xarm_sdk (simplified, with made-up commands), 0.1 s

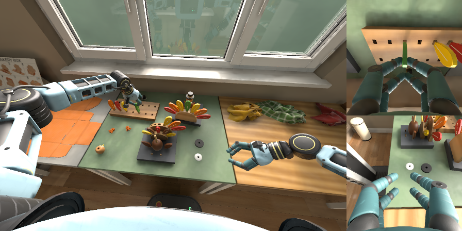R 323 -231 134, 2 73 -69, 100 -1 2, 23, tips 19 -20 131, 19 20 131, -19 20 131, -19 -20 131. L 627 282 118, 34 -2 -94, 6 100 0, 3, tips 19 11 130, 19 -9 130, -19 -4 130, -19 7 130. Base. Camera 129 7 632, 62 6 -78, 9 -100 0
right.set_servo_cartesian([323.4, -230.8, 134.2, 178.2, -46.7, 90.5])
right.set_gripper_position(178)
right.move_thumb(18.5, -19.7, 130.7)
right.move_index(18.6, 19.9, 131.4)
right.move_middle(-18.6, 19.7, 130.9)
right.move_ring(-18.6, -19.8, 131.1)
left.set_servo_cartesian([627.4, 281.5, 117.9, 180.0, 19.8, 176.4])
left.set_gripper_position(24)
left.move_thumb(18.6, 10.6, 130.0)
left.move_index(18.6, -8.8, 130.3)
left.move_middle(-18.6, -3.6, 130.4)
left.move_ring(-18.6, 6.7, 130.3)
base.move(0.0, 0.0, 0.0)

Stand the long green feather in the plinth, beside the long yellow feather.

right.set_servo_cartesian([323.5, -230.7, 134.2, 178.2, -46.7, 90.6])
right.set_gripper_position(177)
right.move_thumb(18.5, -20.1, 130.7)
right.move_index(18.6, 20.5, 130.5)
right.move_middle(-18.6, 19.3, 130.9)
right.move_ring(-18.6, -19.3, 131.2)
left.set_servo_cartesian([624.8, 278.8, 139.1, 179.9, 20.0, 175.1])
left.set_gripper_position(0)
left.move_thumb(18.6, -3.1, 123.7)
left.move_index(18.6, 10.8, 119.5)
left.move_middle(-18.6, 16.9, 117.4)
left.move_ring(-18.6, -13.2, 119.0)
base.move(0.2, 0.2, 0.0)
